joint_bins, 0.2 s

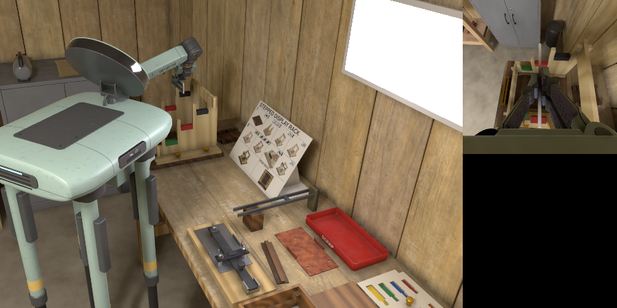R joints -52 119 73 80 106 105 -77, 826 169 344, 40 52 -75, 79 -61 0, 4. Torso joints 610. Base. Camera -869 -853 1051, 80 35 -48, 42 -91 4

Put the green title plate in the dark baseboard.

98 118 120 159 127 122 125 1 128 128 128 128
